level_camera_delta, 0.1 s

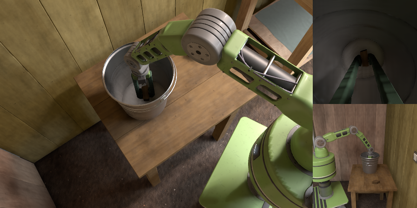R -116 1216 570, 1 100 0, 99 -1 13, 29. Camera 1997, -5 92 39, 100 5 0

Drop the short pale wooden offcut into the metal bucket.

R500500500500500500521
